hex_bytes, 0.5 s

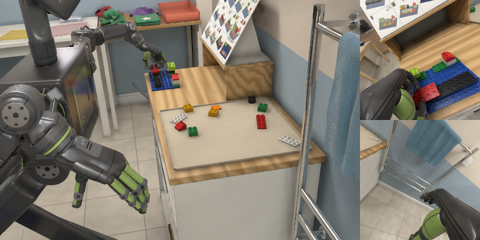R -153 436 536, 0 100 0, 100 0 0, 96, tips 15 -12 123, 21 106 124, 4 106 125, -13 107 122, -28 104 102. L -157 638 1730, 3 98 -19, -98 -1 -20, 17, tips 16 -23 108, 18 -65 108, 6 -45 63, -10 -43 56, -22 -42 51. Base. Camera 679, -3 47 88, 100 6 0

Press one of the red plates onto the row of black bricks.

7FD8028028008008000008008008008008008008008008008008008008008008007D57F38AA6E28137E2FB7800800800800800800800800800800800800800800800800800800
